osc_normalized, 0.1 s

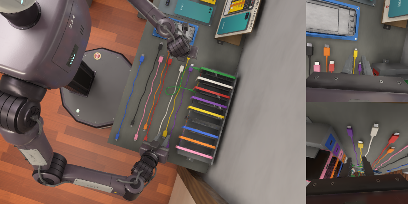R 470 -173 66, 20 70 -68, -96 -1 -28, 27. L 460 203 64, 23 21 -95, 97 2 24, 21. Base. Camera 429 -171 1334, -4 10 -99, 95 31 0

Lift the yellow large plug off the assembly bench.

[0.002, -0.001, -0.001, -0.006, 0.010, 0.002, 0.51, 0.000, 0.000, 0.000, 0.000, 0.000, 0.000, 0.62, 0.000, 0.000, 0.000]
